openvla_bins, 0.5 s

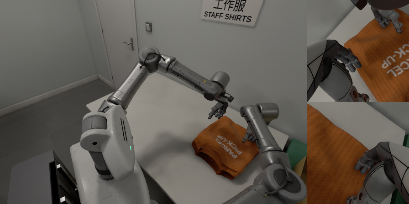R 527 210 847, -33 86 38, 75 -1 66, 59, tips 12 13 134, 25 88 136, 7 88 136, -11 89 131. L 343 82 835, -28 85 45, -81 5 -59, 59, tips 13 -14 134, 24 -88 135, 6 -88 135, -11 -89 132. Base. Camera 792, -2 -78 -63

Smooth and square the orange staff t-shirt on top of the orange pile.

134 125 131 128 128 128 144 128 128 128 128 128 127 128 128 128 128 128 128 128 128 128 128 128 128 144 128 128 128 128 128 128 128 128 128 128 128 128 128 128 128
